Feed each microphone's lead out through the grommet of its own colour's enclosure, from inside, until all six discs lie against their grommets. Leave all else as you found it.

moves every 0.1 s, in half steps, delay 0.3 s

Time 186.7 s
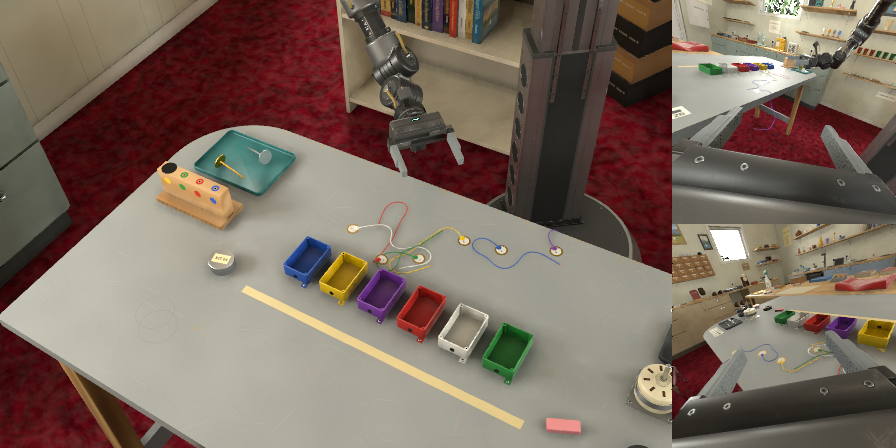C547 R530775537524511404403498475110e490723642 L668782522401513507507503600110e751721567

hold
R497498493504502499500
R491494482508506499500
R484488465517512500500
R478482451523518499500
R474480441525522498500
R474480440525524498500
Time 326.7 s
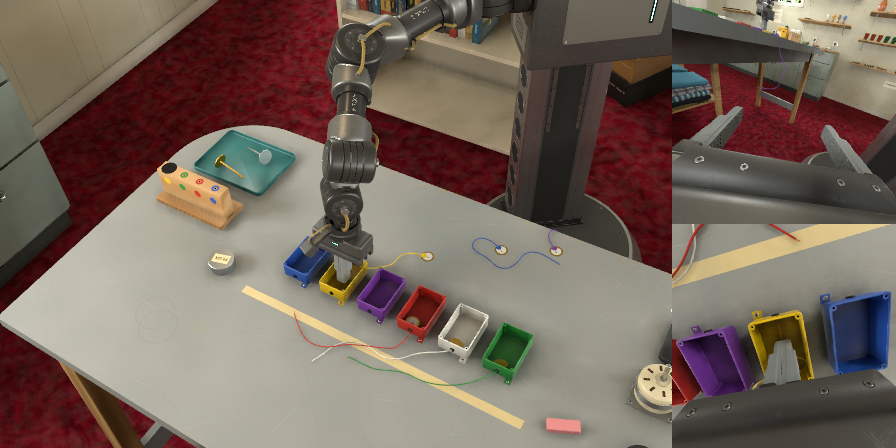C547 R481803490494599492416500555000e494716553 L668832522401513507507503600110e751772567

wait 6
R499498498
hold
R499500496
R497500497
hold
hold
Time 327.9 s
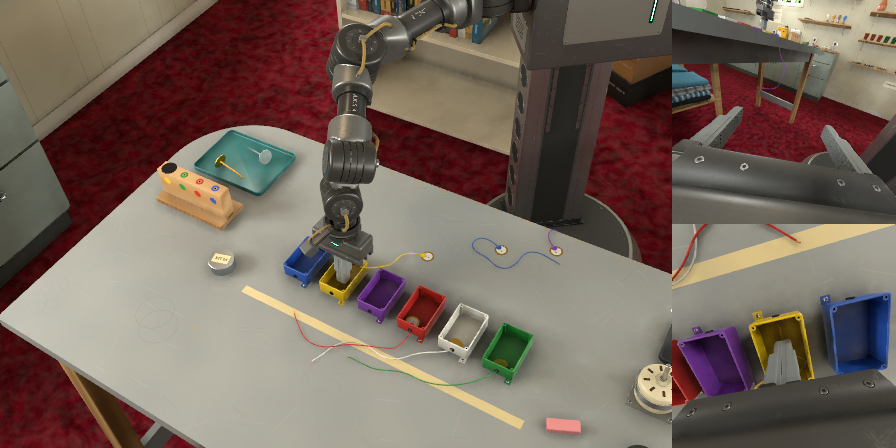C547 R481803489494599492416500555000e494716553 L668832522401513507507503600110e751772567

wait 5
R499500498499498498500
R499500496
R499500496
R498500494
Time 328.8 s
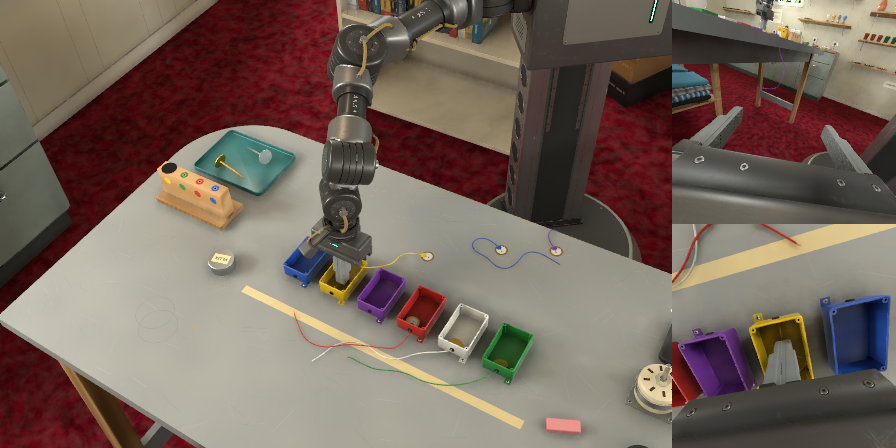C547 R481803489494599492416500555000e494716552 L668832522401513507507503600110e751772567

hold
hold
R500498500
hold
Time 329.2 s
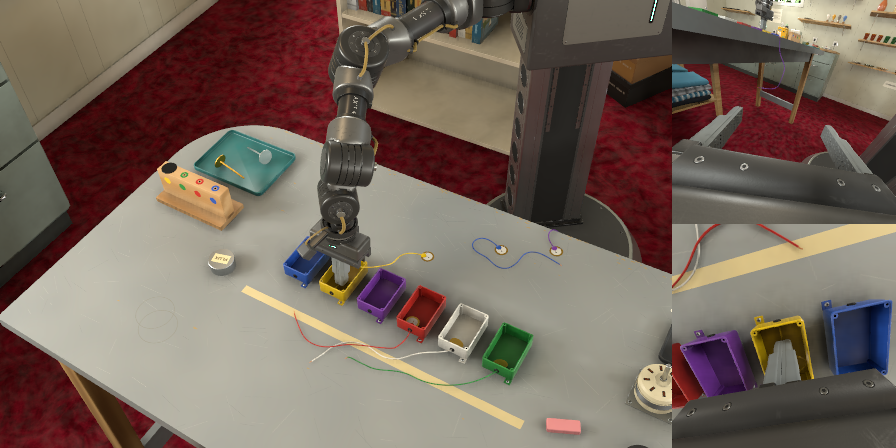C547 R480803488495600491416501554000e495717552 L668832522401513507507503600110e751772567

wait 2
R495498493499502503500
R490498485495504504500
R487498479493504505500
R488498481493504505520
R493498488
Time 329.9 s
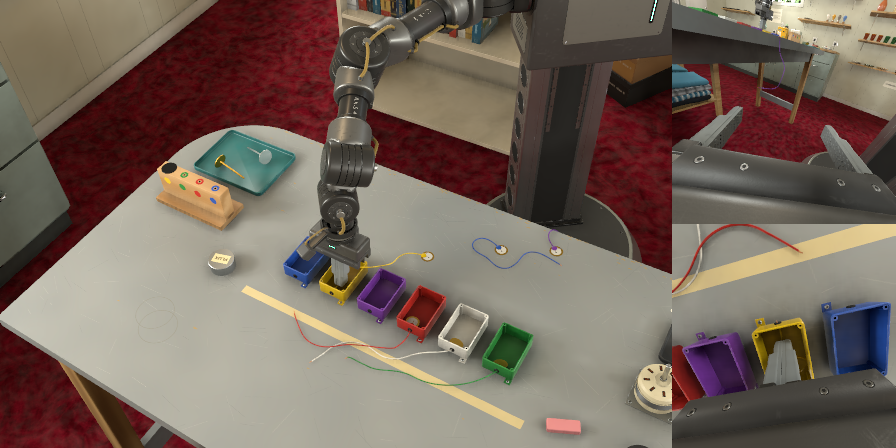C547 R479803487494599491416500555000e496717551 L668832522401513507507503600110e751772567

hold
hold
R500496500
R500480500
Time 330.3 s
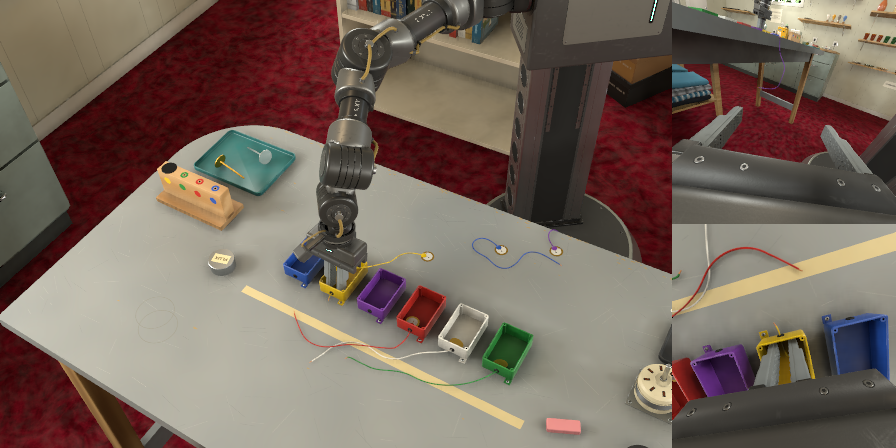C547 R477803484491599487418500557020e497717550 L668832522401513507507503600110e751772567

R501464502
R501462502
R501470502
R501484502
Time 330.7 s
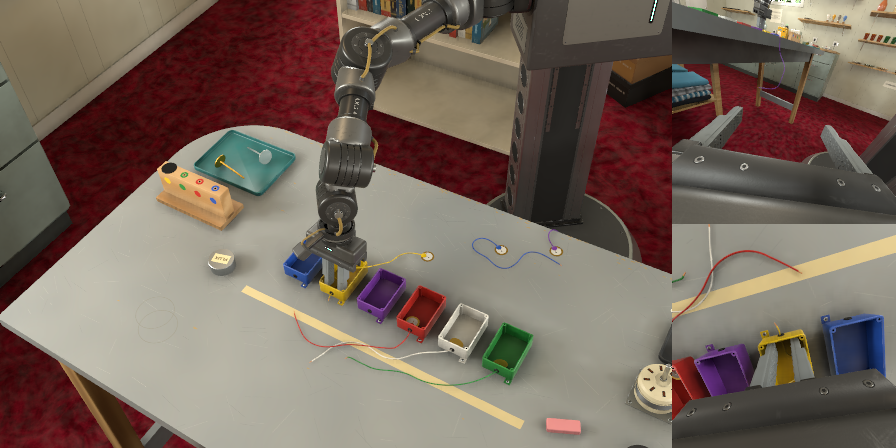C547 R477800484491599487418500557020e497716550 L668832522401513507507503600110e751772567

R500494500
hold
R500498500
hold
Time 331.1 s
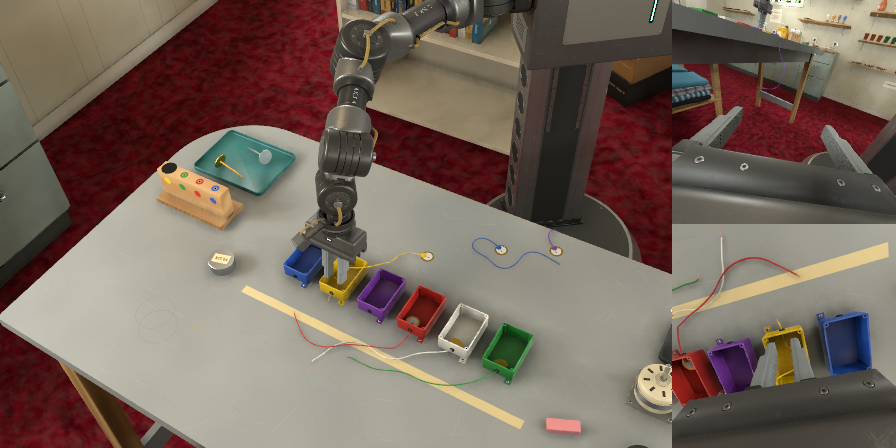C547 R478795484491599487418500557020e496713551 L668832522401513507507503600110e751772567

hold
R490500485488498507496
R482500471476496514500
R480498465471496518500
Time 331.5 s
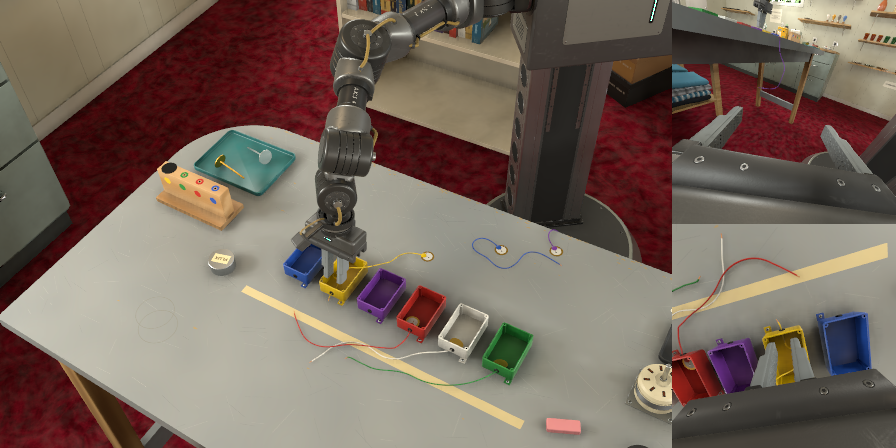C547 R478795484491599487418500557020e496713551 L668832522401513507507503600110e751772567

R482498466473498517500
R488506475483498511500
R494516485
R497522493498500501500
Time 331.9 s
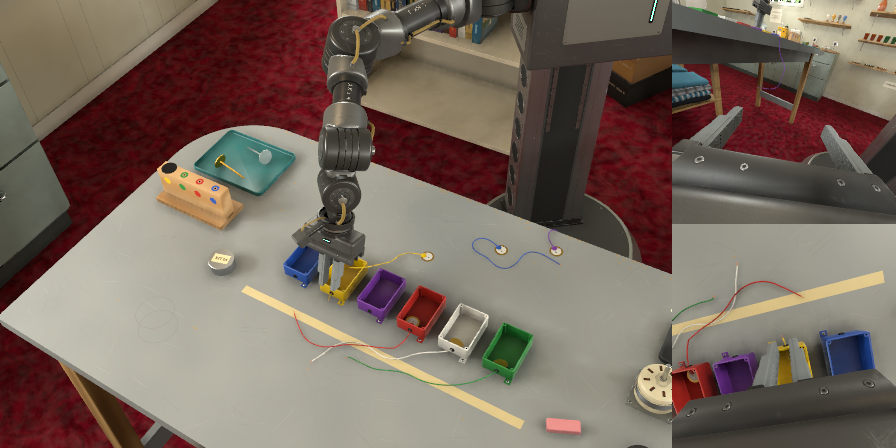C547 R474795479482594472416500555016e492714556 L668832522401513507507503600110e751772567

R499524496
R498524501
R501524502
R501518504
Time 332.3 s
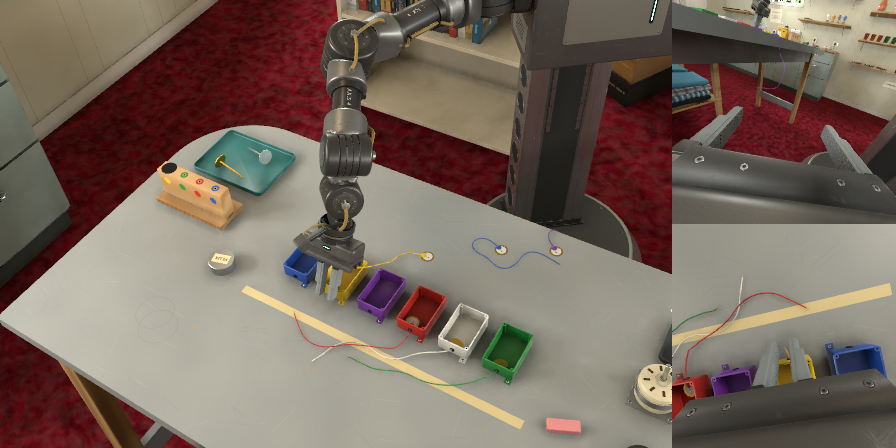C547 R473798475479592467416500555016e491716557 L668832522401513507507503600110e751772567

R503512501500500500484e503498497
hold
hold
hold
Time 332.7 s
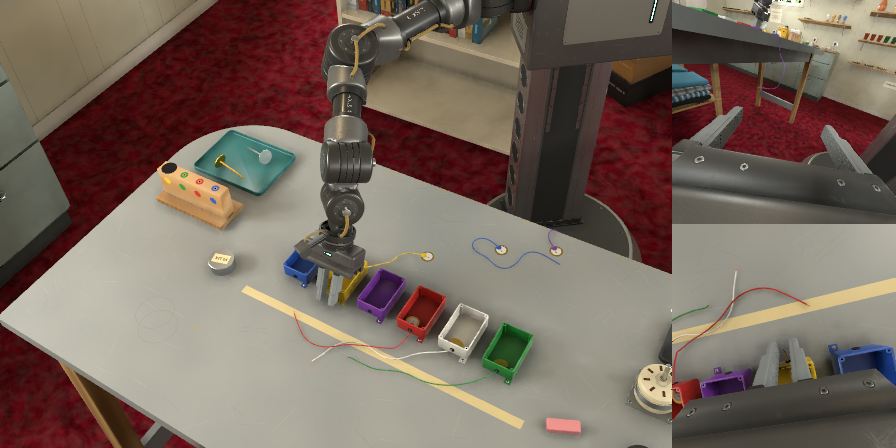C547 R473802476479592467416500555016e491718556 L668832522401513507507503600110e751772567

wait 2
R497498499498500501500
R490494485493500505500
R480490467486498508500
R477486449481494512500
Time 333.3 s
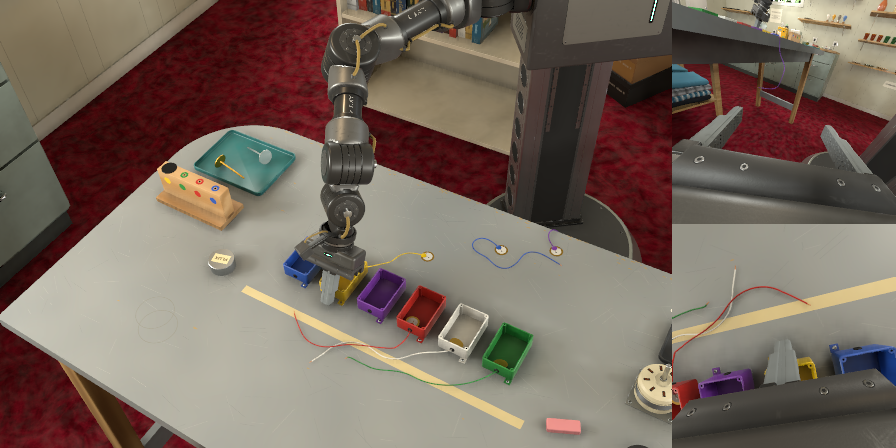C547 R473803476479592467416500555000e491718556 L668832522401513507507503600110e751772567

R478484440477490513500
R487486447481490512500
R494490459487492510500
R505490459488488507500
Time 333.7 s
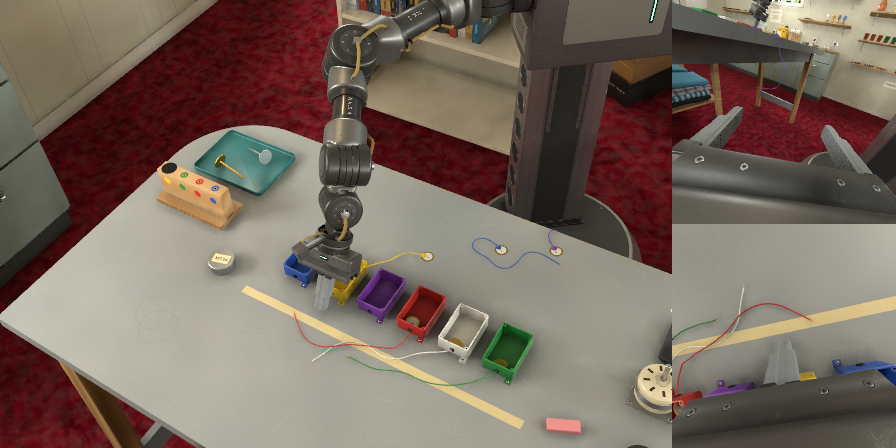C547 R469801470475588459415500553000e492719556 L668832522401513507507503600110e751772567

R515490451486482508500
R536490440481474507500
R558488436477468507500
R575488435476462505500
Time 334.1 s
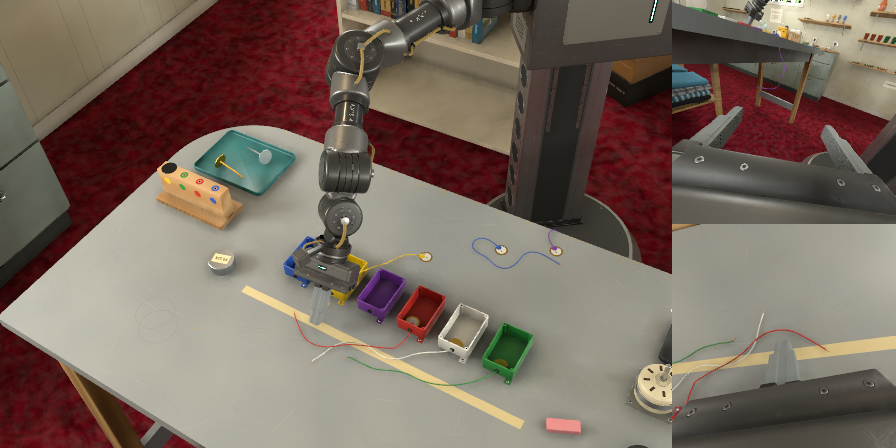C547 R468799460472581448412500547000e493720554 L668832522401513507507503600110e751772567

R586490440477462503500
R592490444482464503500
R595492447488468503500
R595492447492472501500
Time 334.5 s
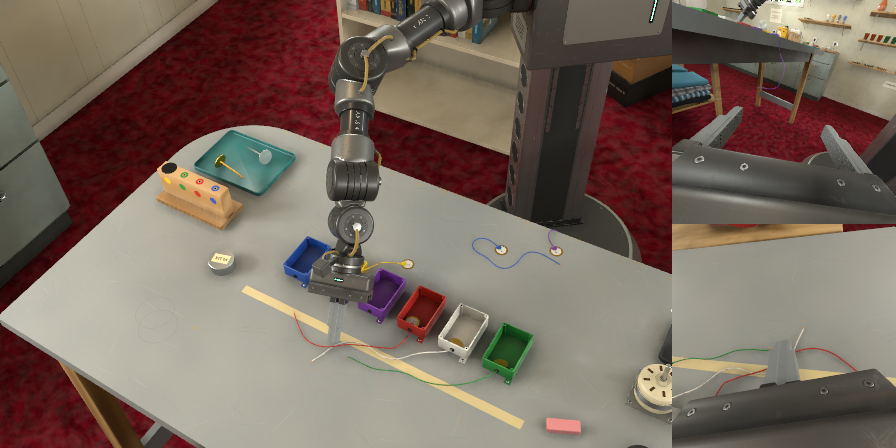C547 R479797447482571432404500526000e495723552 L668832522401513507507503600110e751772567

R598492448496476500500e547504455
R595496451497478499500e553500455
R588494456497482499500e549504461
R572498465497486499500
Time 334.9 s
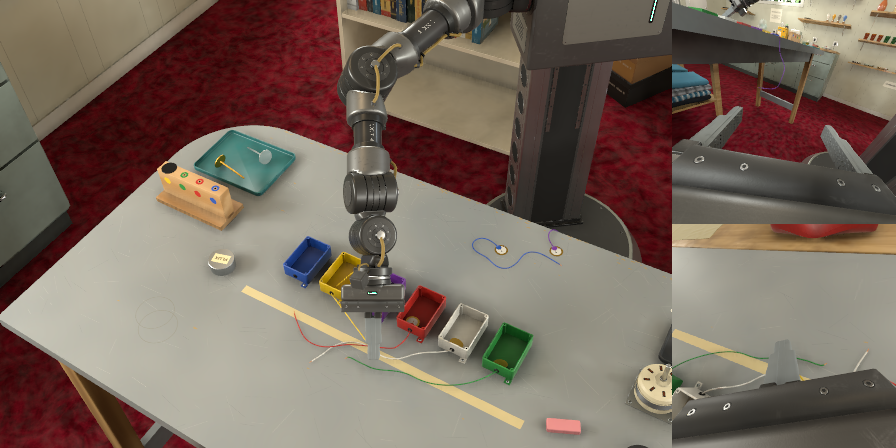C547 R497795436497564424400500504000e500726547 L668832522401513507507503600110e751772567

R553498472497490499500
R531498481
R514500492500498500500
R500500500
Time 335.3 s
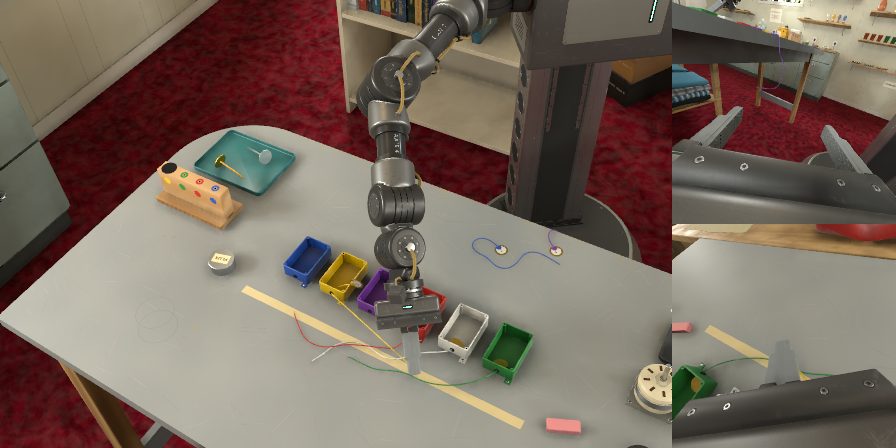C547 R514795427507564423400500491000e509726539 L668832522401513507507503600110e751772567

hold
R498500501
L500500500
hold
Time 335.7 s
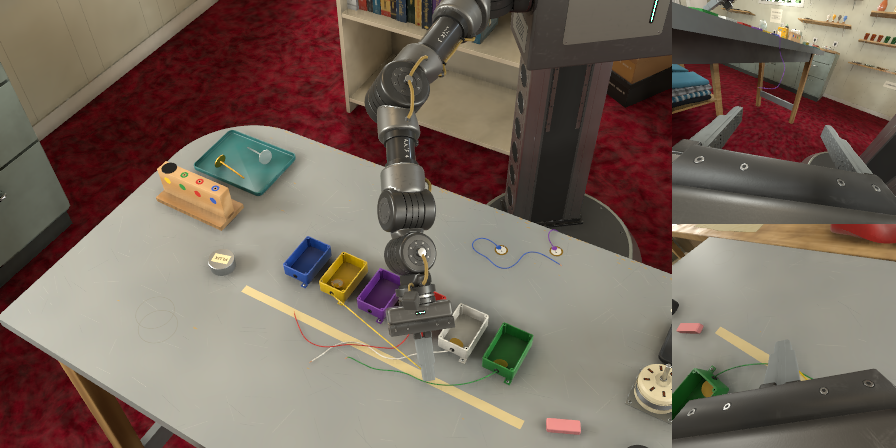C547 R518794425509563423401500488000e512727537 L668832522401513507507503600110e752772567

hold
hold
R501500497
R504500494
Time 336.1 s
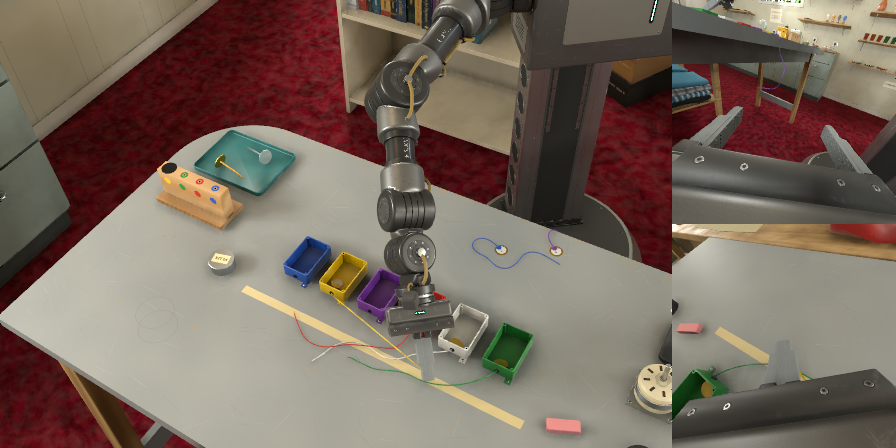C547 R518794425509563423401500488000e512727537 L668832522401513507507503600110e751772567

R510502492500498500500
R512500493
R513500495500498500500
R513498495500498500500 L500500500
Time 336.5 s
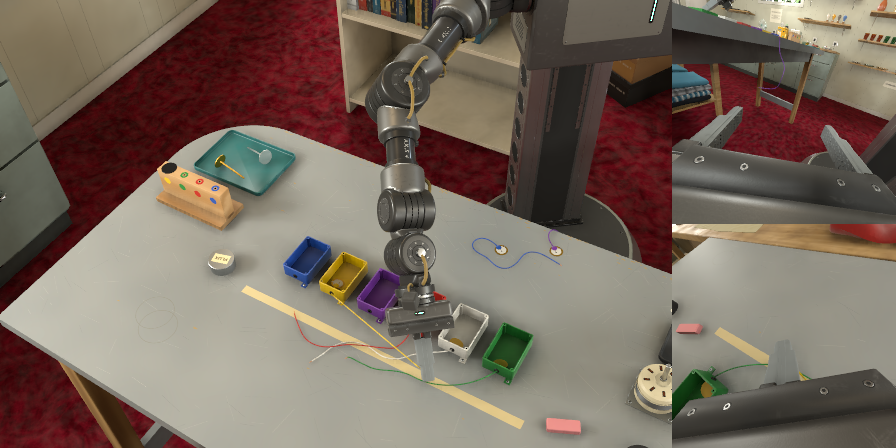C547 R518794424509563423401500488000e513727537 L668832522401513507507503600110e751772567

R512500493
R512500493500498500500
R514500492
R514500492497498499500
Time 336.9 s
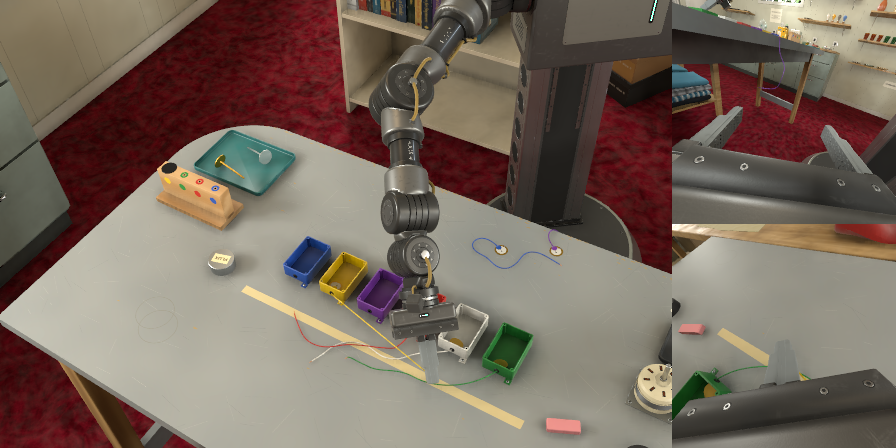C547 R520794423510563423401500487000e514728536 L668832522401513507507503600110e751772567

R516498491497498499500
R500500500500500500500
R494500502500500500500
R505500502
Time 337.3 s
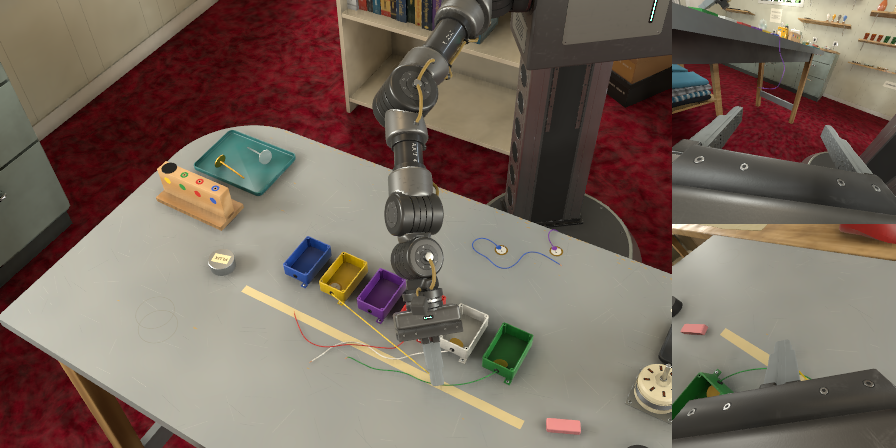C547 R522795422511563423401500486000e516728535 L668832522401513507507503600110e751772567

hold
hold
R502500495
hold
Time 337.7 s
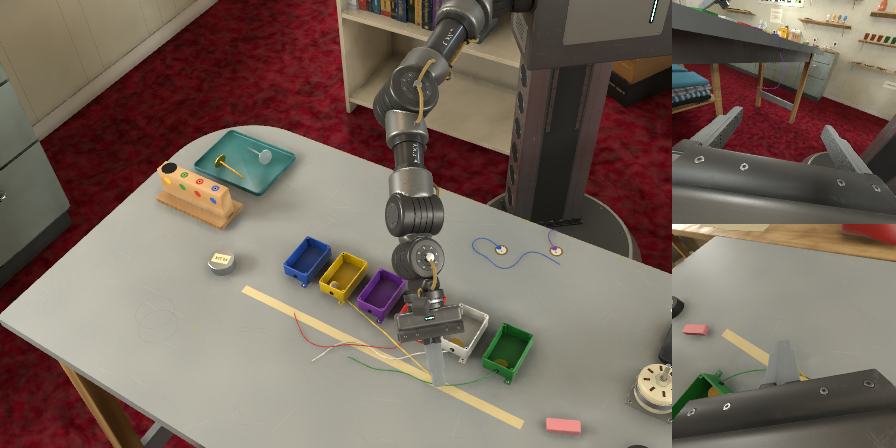C547 R523795422511563423401500485000e516728535 L668832522401513507507503600110e752772567

hold
hold
R504498499
hold
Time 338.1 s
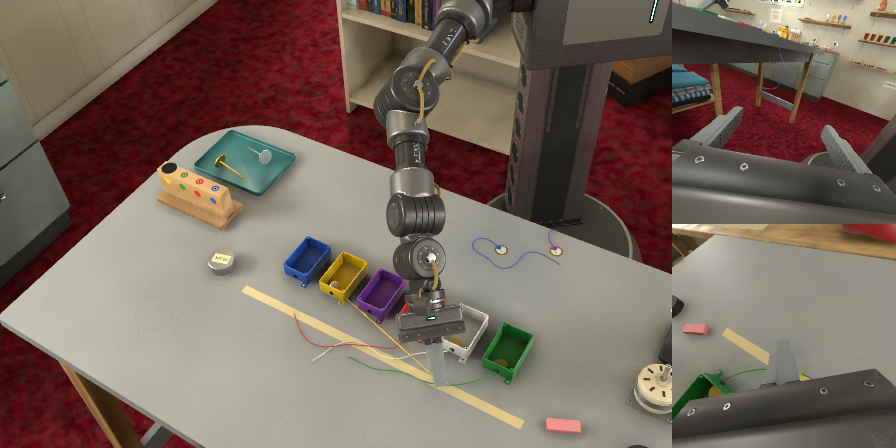C547 R523795422511564424401500486000e516728535 L668832522401513507507503600110e751772567

hold
hold
hold
hold
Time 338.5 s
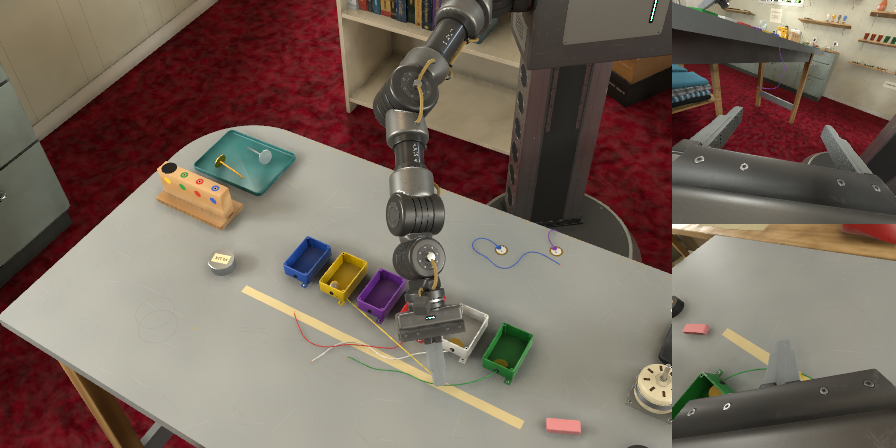C547 R523795422511563423401500486000e516728535 L668832522401513507507503600110e751772567

R503500497
hold
hold
hold
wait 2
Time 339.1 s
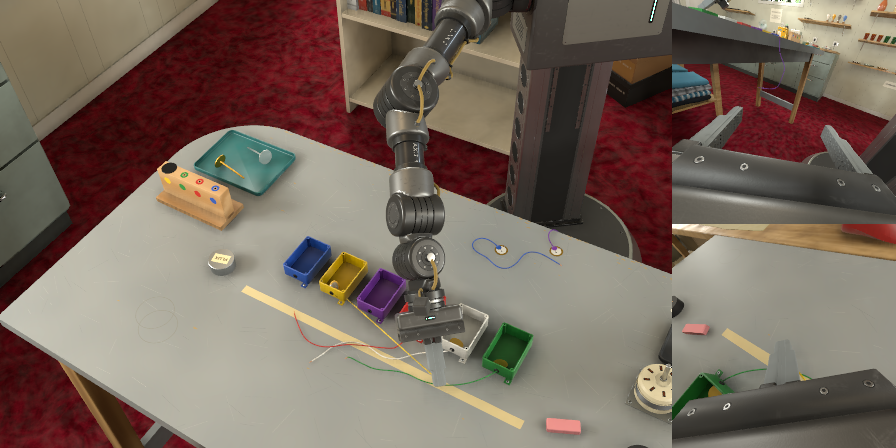C547 R523795422511563423401500486000e516728534 L668832522401513507507503600110e751772567

R500500500500500500500
hold
hold
hold
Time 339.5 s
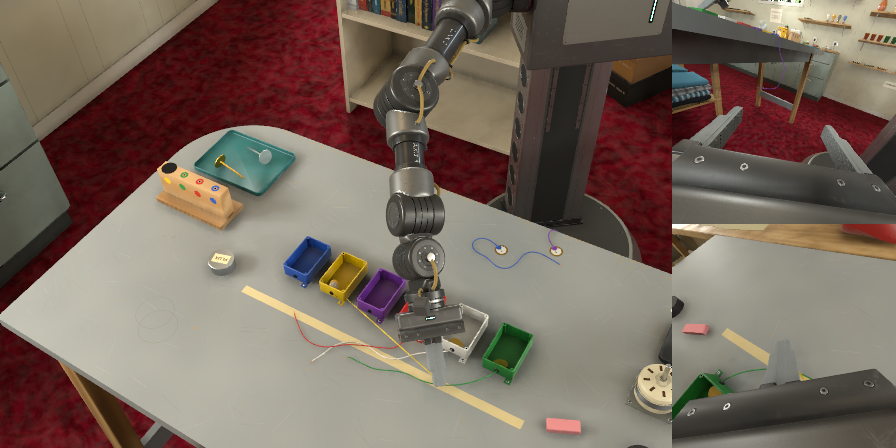C547 R523795422511563424401500486000e516728534 L668832522401513507507503600110e751772567

R500500500
hold
hold
hold
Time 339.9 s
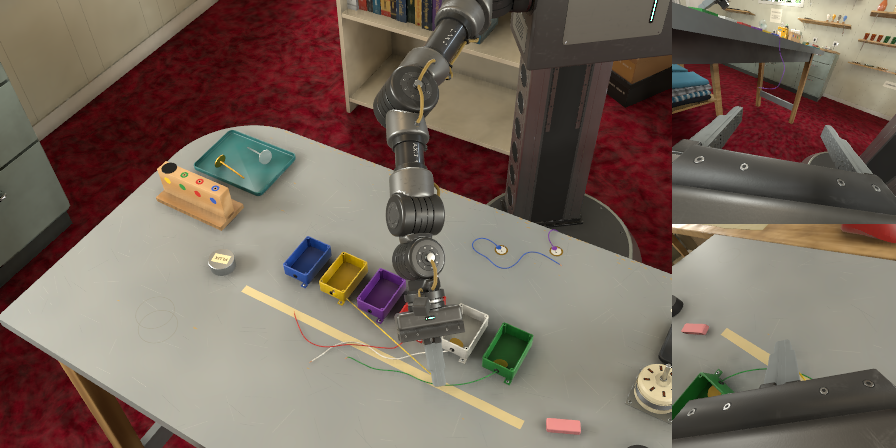C547 R523795422511564424401500486000e516728535 L668832522401513507507503600110e751772567

R502500499500500500528
hold
hold
R498500501
hold
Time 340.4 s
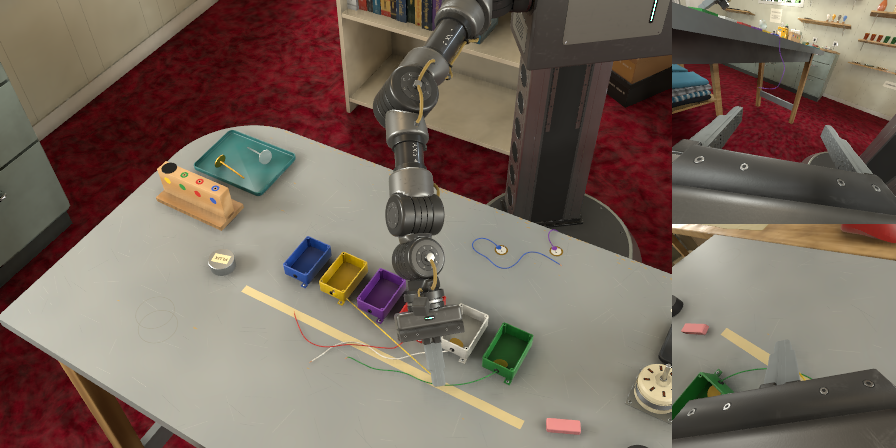C547 R523795422511564424401500486003e516728535 L668832522401513507507503600110e751772567

R502486506
R510468509
R516458517501498502500
R521462530501496504500
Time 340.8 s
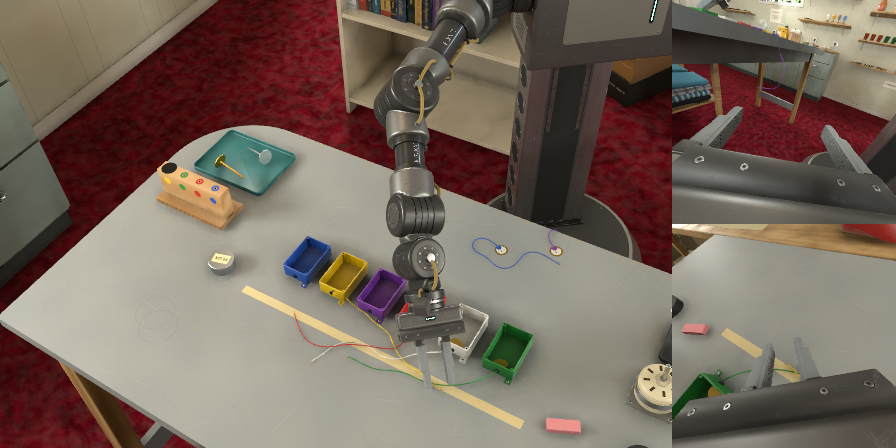C547 R523795422511564424401500486028e516728534 L668832522401513507507503600110e751772567

R531476550504494509500
R544490566505492513500
R556498581505488517500
R563500591508486520500
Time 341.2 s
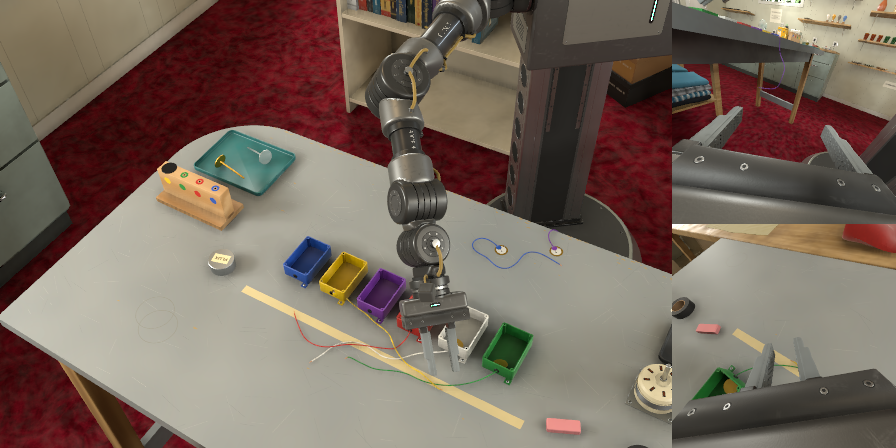C547 R526788426511564424401499485028e511722537 L668832522401513507507503600110e751772567

R565498597509486522500
R565498597509486522500e492462512
R567500598510486520500e503462503
R567500598510484520500
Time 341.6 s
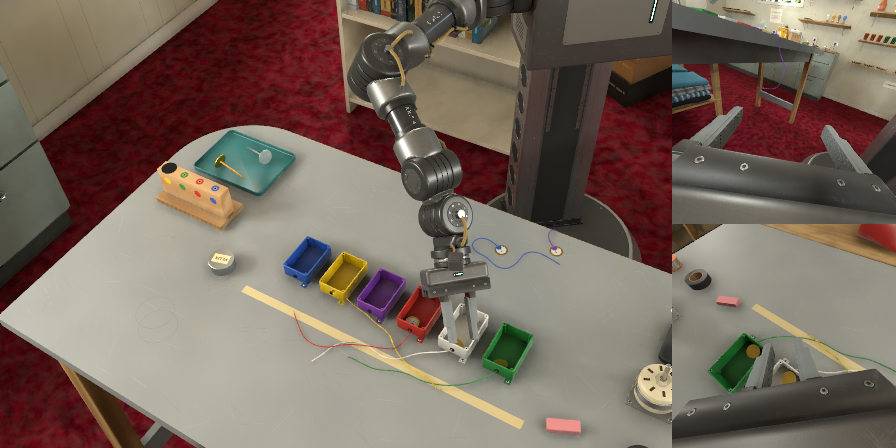C547 R536787441509568427403488477028e504714543 L668832522401513507507503600110e751772567

R567502598510484520500
R567502598511484522485
R567502598513484521500
R567504598516484517500e558460468
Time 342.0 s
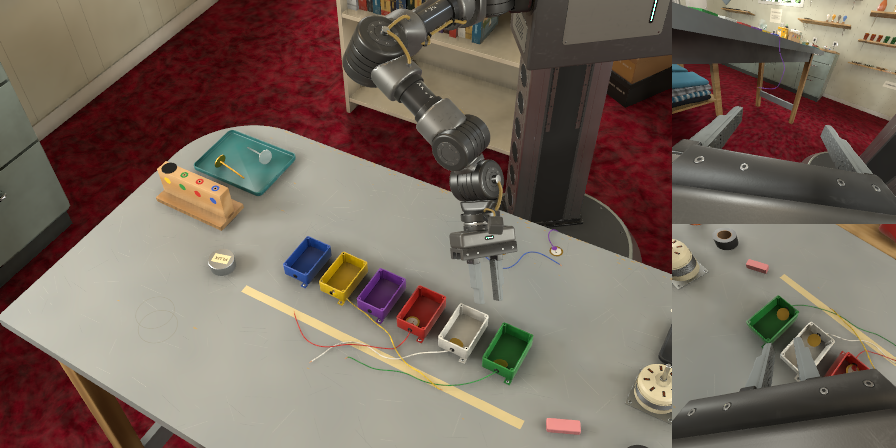C547 R550786461505573432409476467028e503707545 L668832522401513507507503600110e751772567

R567508596523482514500e561458469
R564512595529480512500e562464471
R558514586531482507500e551474477
R550516575530484505500e545480482
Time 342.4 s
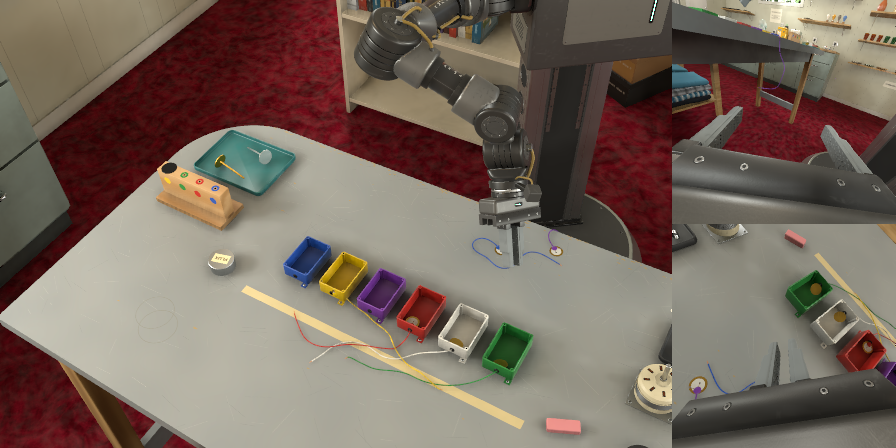C547 R564787482503579438418467454013e510701541 L668832522401513507507503600110e751772567

R537512554523488504500
R525508535516492502500
R514504518509496501500
R506502509
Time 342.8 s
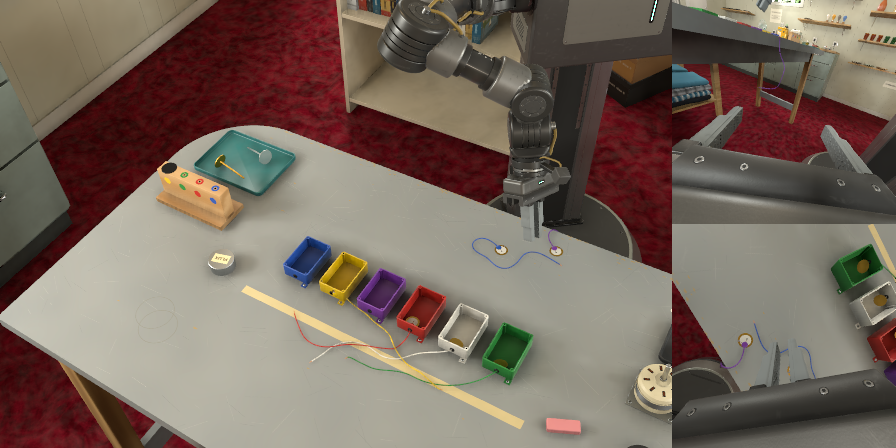C547 R576789499505589455427473438013e521695536 L668832522401513507507503600110e751772567

R501500504502500499500
hold
hold
R505516491516500502500
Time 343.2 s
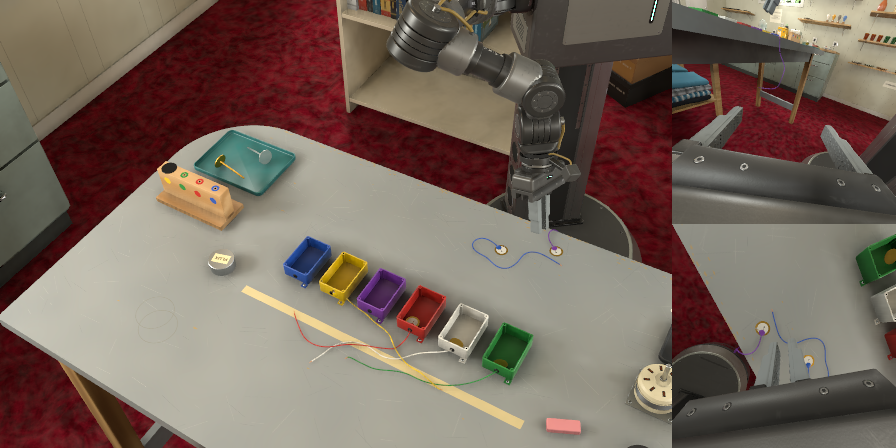C547 R579790504505592462429476433013e524694535 L668832522401513507507503600110e751772567

R511534485534500504500
R517548478548500507500
R517554478551500508500
R513548484537500507500
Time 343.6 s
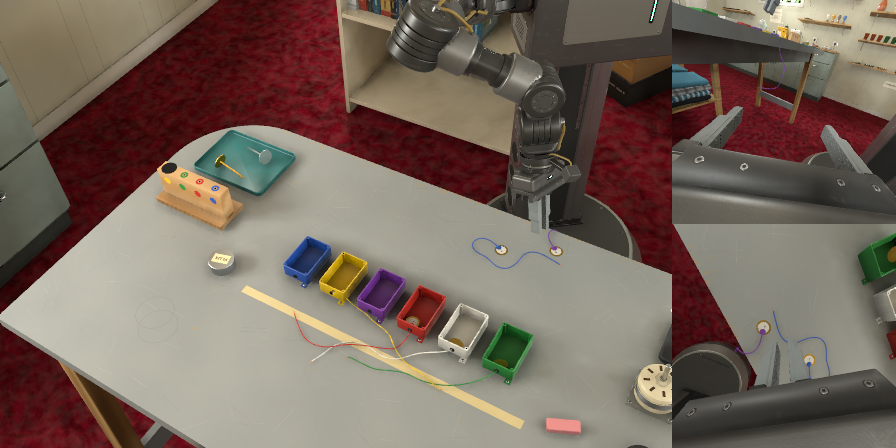C547 R579791504505594466429479432013e524694534 L668832522401513507507503600110e751772567

R508540493520500503500
R501526497
R497514499
R497506499
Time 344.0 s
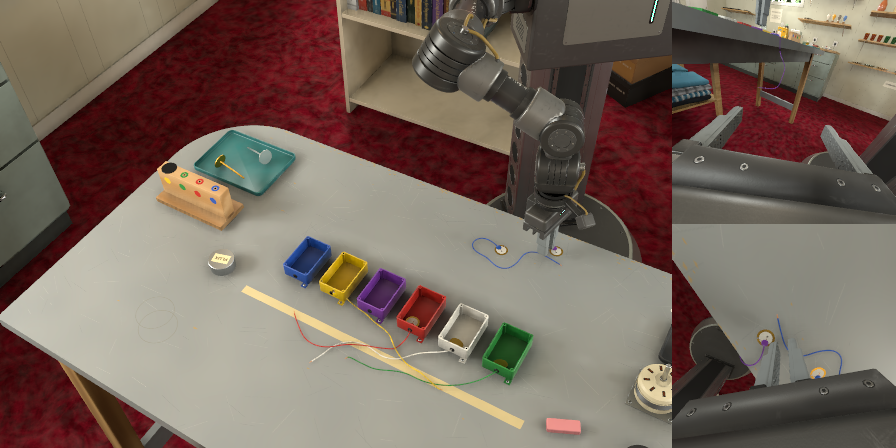C547 R583801499500600497430498429013e536701528 L668832522401513507507503600110e752772567

hold
hold
R498504501500500500487
hold
